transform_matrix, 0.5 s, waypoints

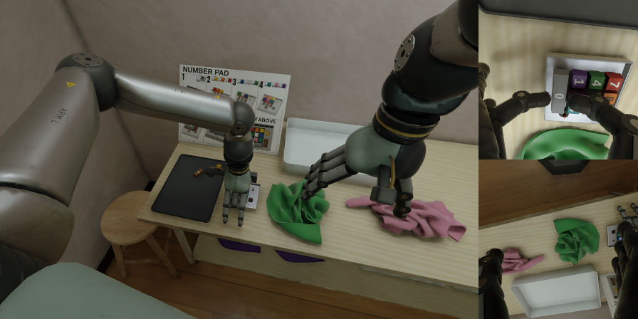R 396 -76 1130, 0 0 -100, 0 100 0, 126, tips 0 -75 145, 23 74 147, 0 74 147, -23 74 147. L 500 173 837, -1 0 -100, 99 16 -1, 17, tips 0 20 129, 23 -82 143, 0 -16 131, -23 -83 143. Base. Camera 129 29 1454, 63 24 -74, 35 -93 0
right matrix: -1.000 0.000 -0.002 0.396 0.000 1.000 -0.001 -0.076 0.002 -0.001 -1.000 1.130; gripper: 0.126; thumb: 0.000 -0.075 0.145; index: 0.023 0.074 0.147; middle: 0.000 0.074 0.147; ring: -0.023 0.074 0.147
left matrix: -0.159 0.987 -0.009 0.500 0.987 0.159 -0.001 0.173 0.000 -0.009 -1.000 0.837; gripper: 0.017; thumb: 0.000 0.020 0.129; index: 0.023 -0.082 0.143; middle: 0.000 -0.016 0.131; ring: -0.023 -0.083 0.143
base: 0.000 0.000 0.000

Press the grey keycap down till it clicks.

right matrix: -1.000 0.000 -0.001 0.397 0.000 1.000 -0.001 -0.076 0.001 -0.001 -1.000 1.130
left matrix: -0.163 0.987 -0.017 0.500 0.987 0.163 0.003 0.173 0.006 -0.017 -1.000 0.839; gripper: 0.018; thumb: 0.000 0.018 0.129; index: 0.023 -0.101 0.131; ring: -0.023 -0.101 0.131
